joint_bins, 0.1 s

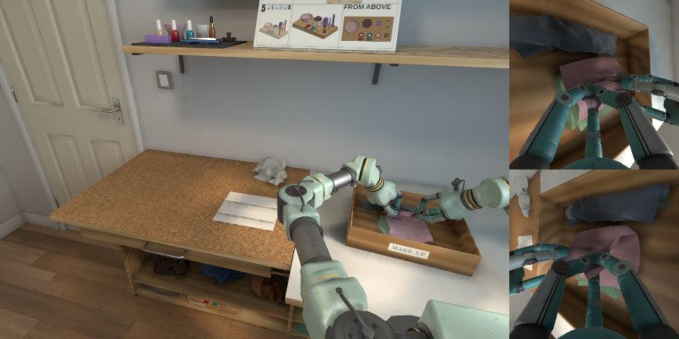R joints 78 27 -65 82 -125 75 -25, 676 -50 91, 44 53 -73, -41 -60 -69, 0, tips 0 -8 147, 7 1 149, -8 5 149. L joints 90 26 -86 71 -95 61 -41, 685 32 91, 34 -60 -73, 28 -67 68, 0, tips 0 5 148, 7 -3 149, -9 -8 149. Torso joints 223. Base. Camera -204 306 666, 85 22 -47, 25 -97 1

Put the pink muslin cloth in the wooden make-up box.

128 128 128 128 128 128 128 14 128 128 128 128 128 128 128 128 128 128 128 129 127 129 128 126 12 128 128 128 128 128 128 128 128 128 128 128 128 128
